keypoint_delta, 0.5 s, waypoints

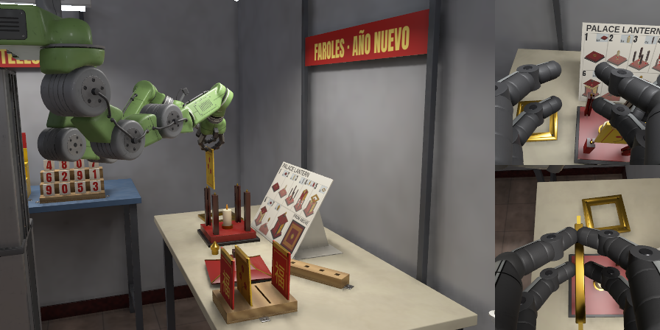R -150 212 1741, -22 71 67, 95 0 32, 0, tips 18 -6 146, 18 7 145, -18 12 146, -18 -9 147. L -175 142 1829, 81 50 30, 35 0 -94, 29, tips 18 22 147, 18 -22 147, -18 -23 147, -18 23 146. Base. Camera 576, 0 17 99, 100 2 0

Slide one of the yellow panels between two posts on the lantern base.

R501504500t500501499i500498499m500495498r500505498 L500500500502500495498500504t500500500i500500499m500500500r500500500 B500500500
